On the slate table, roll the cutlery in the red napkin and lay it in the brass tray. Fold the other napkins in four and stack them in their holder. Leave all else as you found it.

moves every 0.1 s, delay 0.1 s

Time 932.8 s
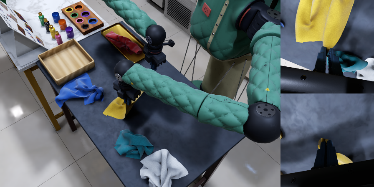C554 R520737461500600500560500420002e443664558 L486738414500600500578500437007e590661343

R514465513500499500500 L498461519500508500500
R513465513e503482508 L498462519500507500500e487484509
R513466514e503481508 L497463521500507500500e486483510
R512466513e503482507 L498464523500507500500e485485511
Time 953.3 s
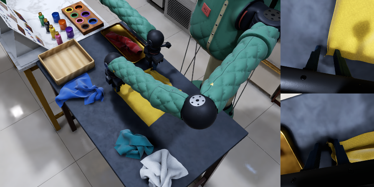C554 R518775494496600506560507421030e441685581 L468775456496600507560508421030e552683363

R494498509503500503500 L494498509503500503500e495504504
R494498509502500502500 L494497509e493503506
R494495509 L494494509e490502508
R495492508499500499500 L495492508499500500500
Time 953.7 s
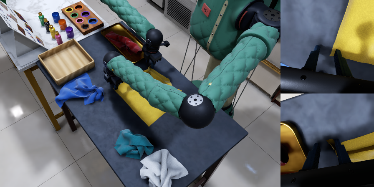C554 R514775498493599509560511421034e442683585 L465775460493599509560511421033e550683365

R497487506497500498500 L496487507497500498500
R498481504495500497497 L498481504495500497497
R501482501495500497500e503490522 L501481500496500497500
R504484497497500497497 L504483496497500497500
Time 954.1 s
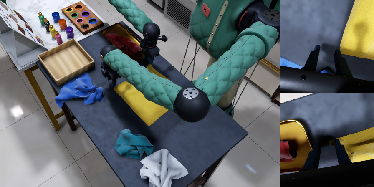C554 R513769500497600503561504421031e443680595 L464769462497600504560505420030e546678369

R509482491498500498500 L507481491497500497500
R512479488498500498500 L509479486497500498500
R514479486498500499500 L510479483
R516481485 L511481482
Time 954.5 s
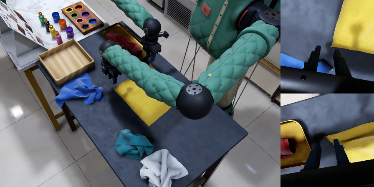C554 R517761496500600500561500420030e443677591 L467761457500600500560501420030e549672366

R515486487 L511486484e511495491
R512491490 L509490487e508496494
R507495494
hold
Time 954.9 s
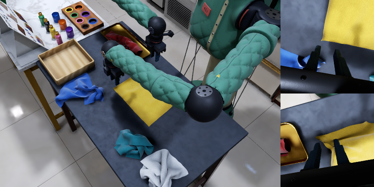C554 R522757491500600500560500420030e442675584 L470757452500600500560501420030e554670363

L501498500
hold
hold
hold
L502499499
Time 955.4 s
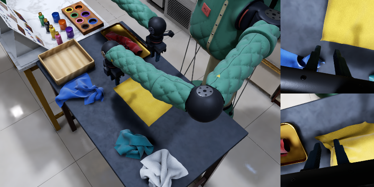C554 R521757491500600500561500420030e442675583 L470757452500600500560500420030e554669363

R502499499
hold
hold
hold
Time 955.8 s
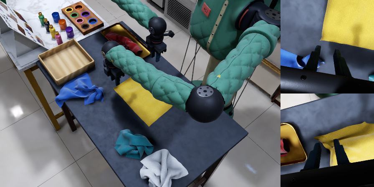C554 R522757491500600500561500420030e442675583 L470757452500600500560500420030e554670363

hold
Re500500501 Le497503502
R501500499e500499500 L501499499e496501502
Re499498500 Le496500502
Re499498500 L502500500e496499502
Re499497500 L502500500e495498502
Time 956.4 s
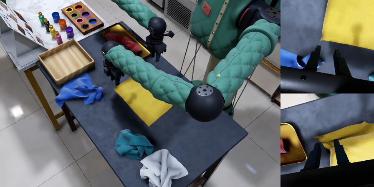C554 R521757491500600500561500420030e442673582 L470757451500600500560500420030e553668363

Re500496500 Le495496502
R502499500e500495500 Le494495502
Re499495499 Le495496503
Re500494499 Le495496503
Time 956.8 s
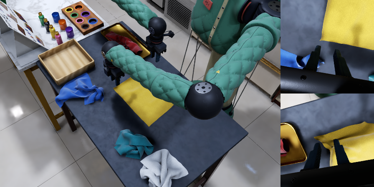C554 R522757491500600500561500420030e441671581 L470757451500600500560500420030e552664363

Re500494500 Le495496503
Re500494500 Le495495504
R502499500e500495500 Le495496504
Re500495500 L502498500e496498503
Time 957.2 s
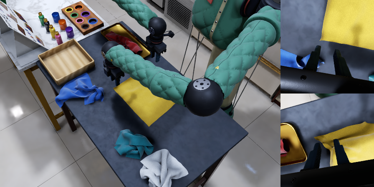C554 R522757491500600500561500420030e442668580 L470757451500600500560500420030e551660364

Re500495501 Le496499502
R501498500
hold
hold
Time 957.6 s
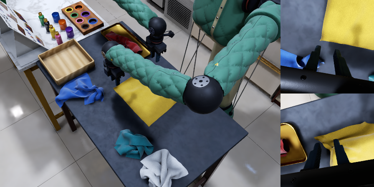C554 R522757491500600500561500420030e442667580 L470757451500600500560500420030e551659364

hold
hold
R502499500500502500500 L504497498500498500500
R501499500500504500500 L508497496500495500500
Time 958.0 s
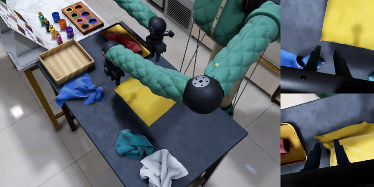C554 R521757491500600500560500420030e442667580 L471757451500600500561500421030e551659364

R500499500500508501500 L514497492500491500500
R499500500499511501497 L519497490500488500500
R499501501499514501500 L524496487500485500500e516499488
R498501502499516501500 L528496487500482500500
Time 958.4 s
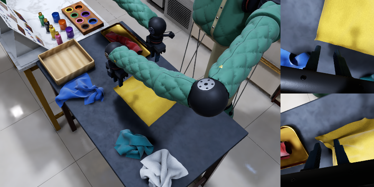C554 R521757491499600499550499413027e442669582 L476756448500600500571500430030e557658359

R498501502499516501500 L528497487500481500500
R498501502499516501500 L529498488500481500497
R498501501499516500500 L528497490500481500500
R498501501499516500500 L528498491500481500500
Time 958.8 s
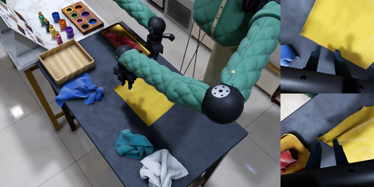C554 R519758492498600498528498404027e443672586 L488756443499600500588501452029e567658352

R499501501499515500500e502504504 L527499494500482499500e517502490
R499501502499514500500 L526498495500482499500e515500491
R499501502500514500500 L526498497500481500500
R499502502500513500500 L526499498500481500500
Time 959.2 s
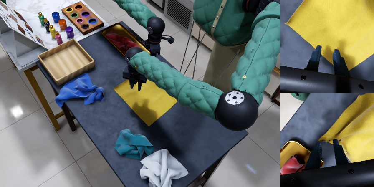C554 R518759493498600497506497400027e443675588 L499755440500600500597500478027e575658348

R499501501500512500500 L526499500500482500500
R499501501500512500500 L526500501500482500500
R500501501499512500500 L527500502499481500500
R500501502499511500500 L527500502499481500500
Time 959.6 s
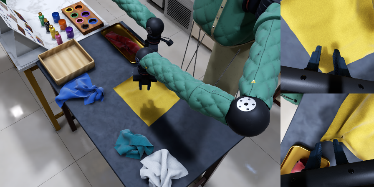C554 R518760493498600498487497401027e444677590 L509756440499600500600501505027e582660344

R500501503500511500500 L527501503500482500500e512504495
R499501502500511500500 L528501503500482500500e513506495
R499501501500511500500 L528501504499482500500e511508496
R500502501500511500500 L529502505499481500500e511509496
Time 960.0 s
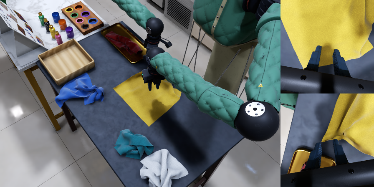C554 R517761494498600498472497404027e444680592 L521756441499600499595501532027e588662342

R500501501499510500500 L527501506499481500500e511509495
R500502502499510500500 L527502507500482500500e511513497
R500502502500511500500 L527503507500482501500e511513498
R500501501500511500500 L526502507499482501500
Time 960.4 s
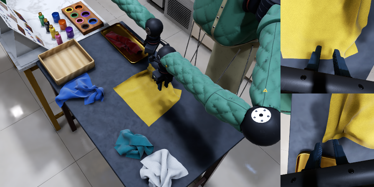C554 R517762494497600497455497411027e445682594 L533758443499600498581502559027e594667340

R500502501500511500500 L525503508499481500500
R500504501500512500500 L525505510500481500500
R500504501499512500500 L523505510500482501500
R500504501499512500500 L521506510500482501500
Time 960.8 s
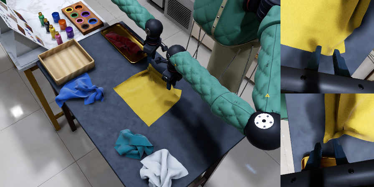C554 R516764494497600498442497419027e446685595 L542760446499600497564503577027e597673340

R501505501500512500500 L518509511500484500500
R501506501500512500500 L516513510500485500500e500517502
R501506500499510500500e501505501 L514514508500488500500e500515502
R501505500499508500500 L510512506500491501500
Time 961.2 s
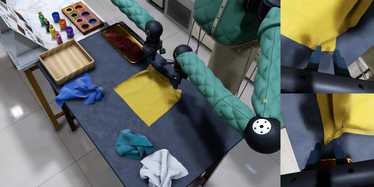C554 R516767494497600498429496430027e447689596 L549764450499600497545504589027e597680340

R501503500500506500500 L508509505500494500500
R501502501500504500500 L505505503500496500500
L503501502
hold
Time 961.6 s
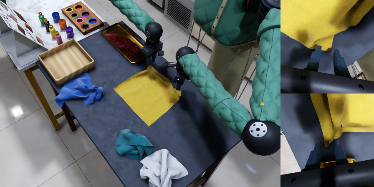C554 R516768494497600497424496436027e447690596 L552768452499600497537504593027e598683341

hold
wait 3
R500499501 L500500501
L500500502
hold
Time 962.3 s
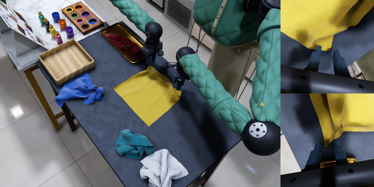C554 R516768494497600497424496435027e447690597 L552768452499600497537504593027e598684341

R501499501
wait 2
R501501501 L501500500
R501503500 L501502500
R501506500 L501506501
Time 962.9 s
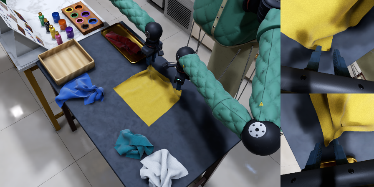C554 R516769495497600497424496435027e447690597 L552769452499600497537504593027e598684341

R501509500 L500509501
R501512500 L500512500
R501513500 L501513500
R501511500 L501511501
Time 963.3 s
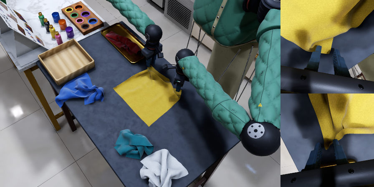C554 R516773494497600497424496435027e448693596 L552773452499600497537504593027e598687342

R501506500 L501507501
R501503500 L501504501
R501502500 L501502501
R501501501 L500501501
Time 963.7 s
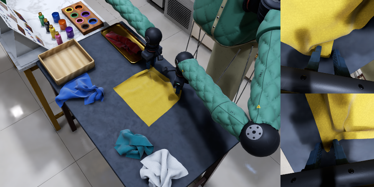C554 R516776494497600497424496435027e448695596 L552776452499600497537504593027e598689342

R501501501
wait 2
L501500500
hold
R501501500500500500495 L501500500500500500496
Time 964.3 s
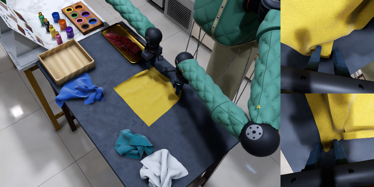C554 R516777494497600497424496435027e449695596 L552777452499600497537504593028e598689342

hold
R500501500500500500490 L500500499500500500491
R500501499 L500500498
R499501499501500500493 L500500498500500500492
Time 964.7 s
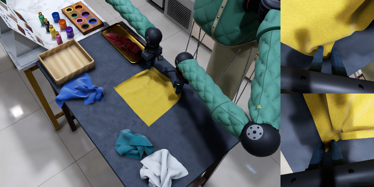C554 R516776494497600497424495435011e448695596 L552777452499600497537503593012e599689342

R499501499 L500500498
R499501499500500500495 L500500498500500500497
R498501499500500500495 L499500498e499495499
L499500498500499500495
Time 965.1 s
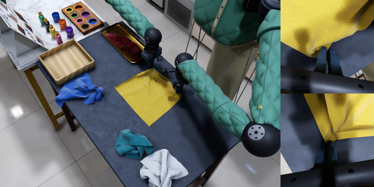C554 R516776493497600497424496435002e448695596 L551777451499600497537503593006e599688341

R498501499 L499500498
L500500498
R498501499 L500500498
R499501499 L501500498
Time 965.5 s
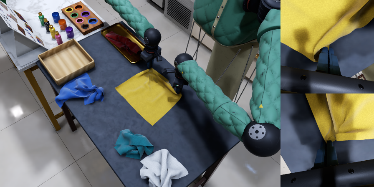C554 R515776493497600497424496435002e448694596 L551777450499600497537503593002e599687341

R499501499 L501500498
hold
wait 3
R501500501 L501499500500501500500
R502498501500501499500 L503497499500503500500
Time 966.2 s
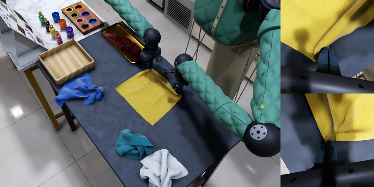C554 R515776492497600497424496435002e448694596 L551777449499600497537503593002e600687341

R503495501501502499500 L505494499500505499500
R504491502501502499500 L506491498501507499500
R505487502501502499500 L506488497502509499500
R504486502501503499500e497491498 L506485496502510500500
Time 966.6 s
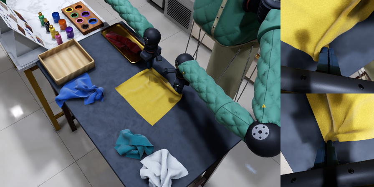C554 R515774493498600498422498437002e448694596 L552774448499600498544502590002e603683339

R503485500501502499500e497491496 L506484495501511500500
R503485499 L505485494500511499500
R501483498 L503483493500512499500
R499480497500501500500 L502481492500514500500
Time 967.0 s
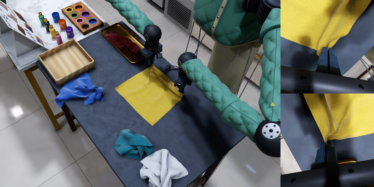C554 R516767492500600500421499439002e447690594 L554767445500600500560500580002e607677337

R497480496 L500480491500515500500
R496480494 L498480490500514500500e508478496
R494480492 L496480490500513500500e506477497
R493481492 L494481489500511500500
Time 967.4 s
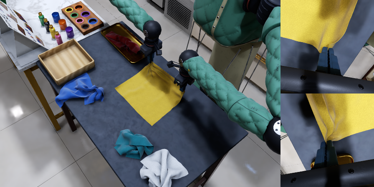C554 R515760490500600500420499440002e446685593 L554760441500600500573500568002e611668335

R492483491 L493482489500508500500
R490483491 L492482488
R489484491 L490484488499502500500
R488485490e497487495 L488485487
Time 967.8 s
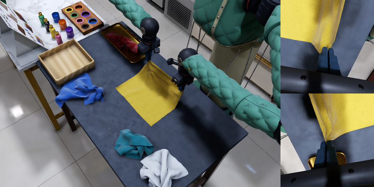C554 R511753486500600500420500440002e445681591 L550753436500600501579500561002e615661334

R486486489 L487487487
R485488489 L487488488
R486490490 L487490489
R488492492 L488492491
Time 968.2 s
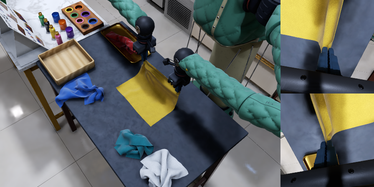C554 R505748481500600500420500440002e444677589 L545748431500600500580500560002e617658334

R491495495 L492495494
R495497497 L495497497
R498498499 L498498499
hold
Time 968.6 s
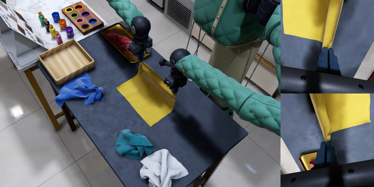C554 R502746478500600500420500440002e443676588 L541746428500600500580500560002e617657334

hold
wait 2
R498500500 L499500499e496499501
R496501498 L497500497e496498501
R493502494 L493502494e497499500
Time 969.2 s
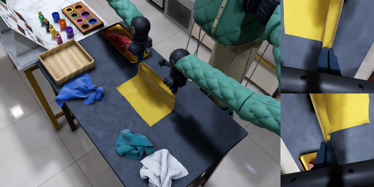C554 R501746478500600500420500440002e443676588 L541746428500600500580500560002e617656334

R491504491 L490504490e498502500
R488506488 L487506487e497502500
R486507486 L485507486
R486509486 L485509486
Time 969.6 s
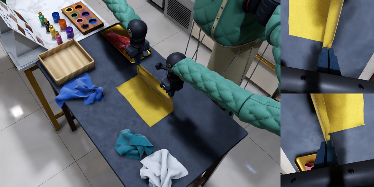C554 R497748473500600500420500440002e443677585 L536748423500600500580500560002e616656334

R486511487 L486510487
R486511487 L486511487
R486512487 L486512487
R487513488 L487513488
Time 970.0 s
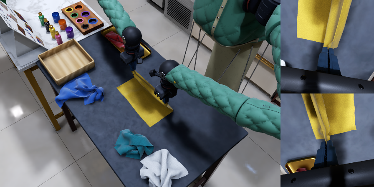C554 R491753467500600500420500440002e443679581 L529753417500600500580500560002e615659334

R488515489 L488515488
R489517490e501507489 L489517489500500500500e489506501
R490517491 L489517490
R489516492 L489516491
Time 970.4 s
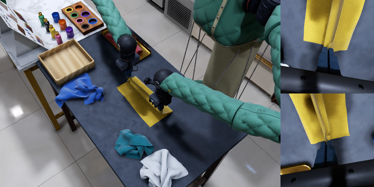C554 R485760461500600500420500440002e443682578 L524760411500600500580500560002e613661335

R490517493 L490516492
R491514493 L491514493
R492512494 L492511494
R492510496 L493510495
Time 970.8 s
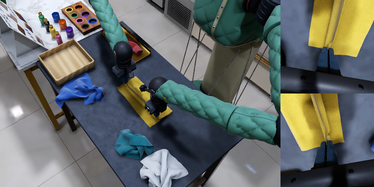C554 R481767458500600500420500440002e444685575 L519767408500600500580500560002e611664335

R493511496 L493510496
R494510497 L494510496
R495510497 L495510497
R496508498 L497508498
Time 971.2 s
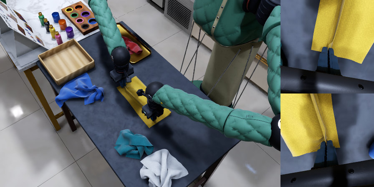C554 R478772456500600500420500440002e444688574 L517772406500600500580500560002e609667336

R499506500 L499505499
R500503501 L500503500
R500502501 L501503501
hold
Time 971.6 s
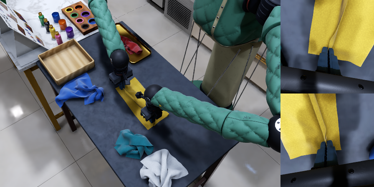C554 R478775455500600500420500440002e445689573 L516775405500600500580500560002e608668336

hold
hold
hold
R497499499499500502514 L497499498498500501514e493498501
R494499496498500503522 L494499496497500503522
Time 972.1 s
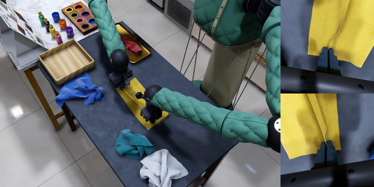C554 R477775455500600500420499440002e445689573 L516775405500600500580500560002e608667336

R492499495497500504500 L492499495497500504500
R492498495497500504513 L493498495497500504511
R492497495497500504500 L492497494497500504500
R491497494497500504504 L492497494497500504504
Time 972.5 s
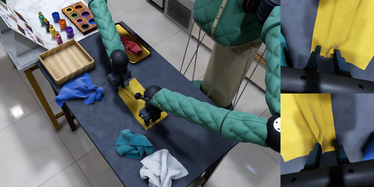C554 R474775453494600496421493440030e445688573 L512775402494600496579507560030e608667336

R491498494497500503500 L491498494497500503500
R491498494498500502500 L491498494498500502500
R491496494 L491495494
R492492494501500499500 L492492495501500499500
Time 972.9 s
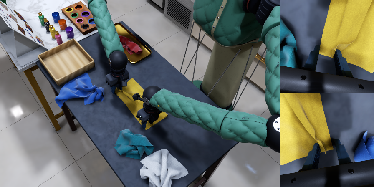C554 R470775450490599493421488440034e445688572 L508775399491599493579512560034e607667336

R494486496503500497500 L494486497503500497500
R496481498504500495497e498490491 L496481498503500495497e491490501
R498480502503500495500e498490495 L499479498503500496497
R499481506502500497500 L502480500502500497500
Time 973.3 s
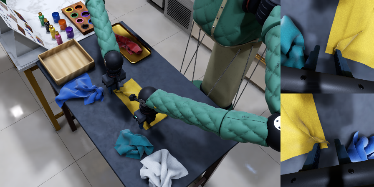C554 R467769447496600497421494440034e444684570 L506769397495600497580506560031e606663336

R501478509502500497500 L507477499502500497500
R501472511502500497500 L511472498502500497500
R501471512 L517472496
R502476512501500499503 L520476496500500499503
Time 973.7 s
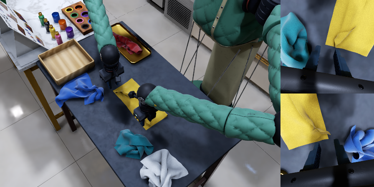C554 R467759451500600500420499440031e443679574 L509759396499600500580501561031e612659335

R501482510500500500500 L520482496
R501489508 L516489498e509494499
R500495504 L509494499e502497500
R500498502
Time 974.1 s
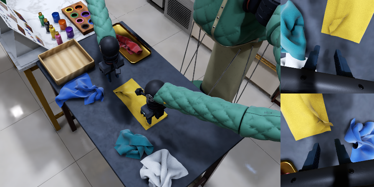C554 R468753455500600500420499440034e443677577 L516753394499600500580501560034e619656334

hold
hold
hold
hold
